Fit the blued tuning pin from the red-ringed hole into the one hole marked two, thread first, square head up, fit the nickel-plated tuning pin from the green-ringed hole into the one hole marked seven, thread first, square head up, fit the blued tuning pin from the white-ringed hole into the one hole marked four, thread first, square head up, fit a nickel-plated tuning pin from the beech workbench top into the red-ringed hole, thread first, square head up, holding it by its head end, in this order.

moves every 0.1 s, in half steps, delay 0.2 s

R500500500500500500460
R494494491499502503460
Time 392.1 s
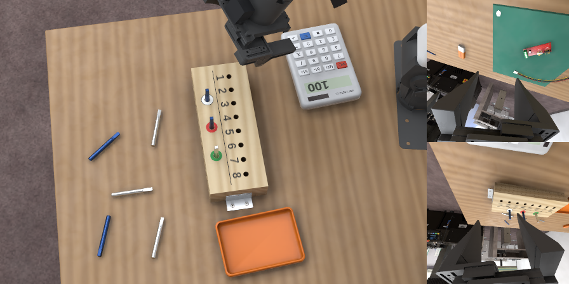C568 R514731386456589488544510411075 L504732228463590521508526404075

R486486476500504506464
R477486453498512512500
R472492431495518515500
R469496418490524519500
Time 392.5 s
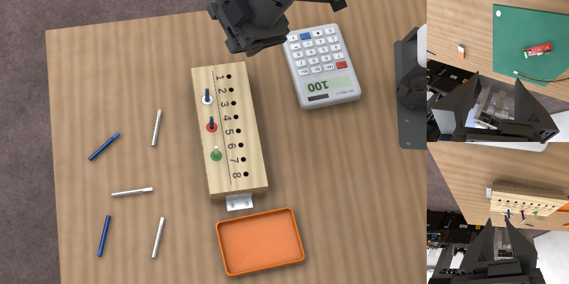C568 R513730382455589489541510409028 L504732228463590521508526404075

R469502413486528519500
R472506419483526517500
R473512429486520514500
R479516444489514509500
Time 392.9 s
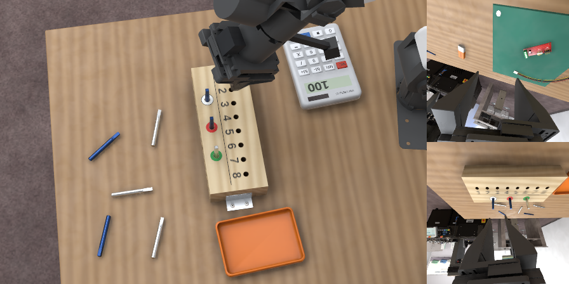C568 R507730366443582490525505403028 L504732228463590521508526404075

R485516457493510505500
R491514473496506501500
hold
hold
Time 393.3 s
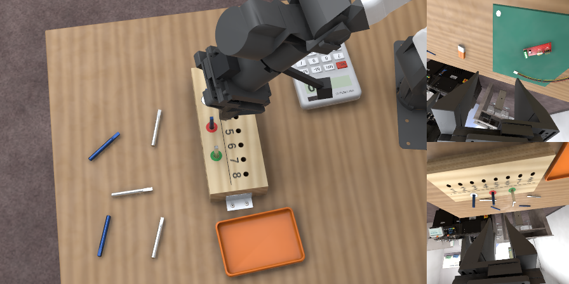C568 R504731357438578489519501402028 L504732228463590521508526404075

hold
R491522506499504498500
R486536512497508497500
R483550516496510495500
R482552520496510495500
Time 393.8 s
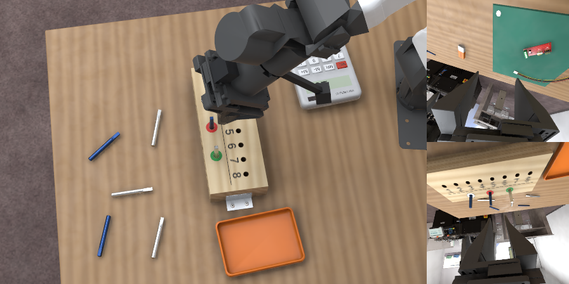C568 R502732357438578489518500402028 L504732228463590521508526404075

R487554512497508497500
R493554505
R500548500
R501540502
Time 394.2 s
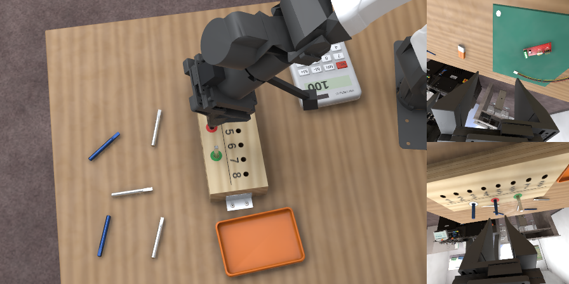C568 R500741360439579491513498401028 L504732228463590521508526404075

R501526502
hold
hold
R503510501
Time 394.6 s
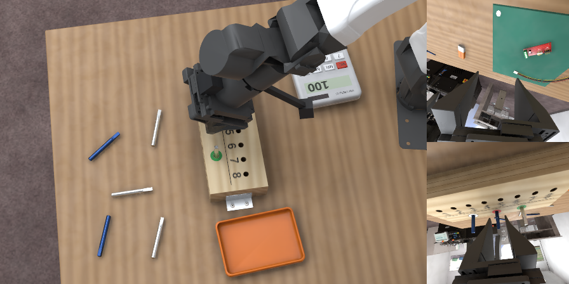C568 R499746360439579491513498401028 L504732228463590521508526404075

R503510501497502499472
hold
hold
R501508502499502498500
hold
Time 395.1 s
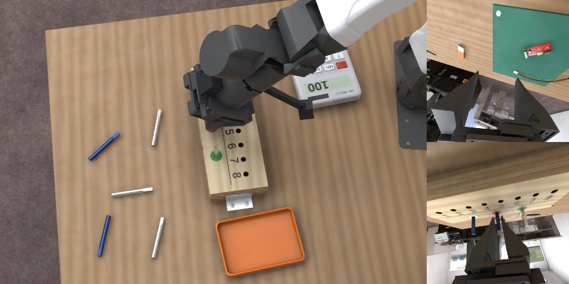C568 R499746360439579490513498401006 L504732228463590521508526404075

hold
R500486500498502501500
R499464498497502503500
R497448499
R498440501
R500436504
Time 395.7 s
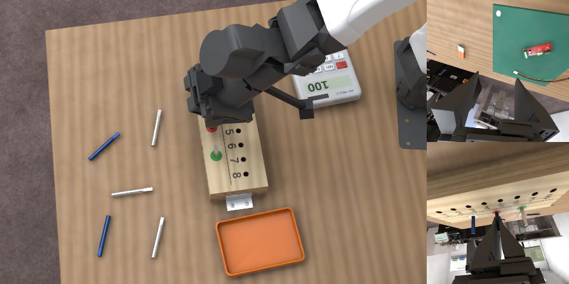C568 R500744360439578490513498401005 L504732228463590521508526404075

R504440511500502504500
R518462540500510506500
R533486566499516509500
R539502575499518507500
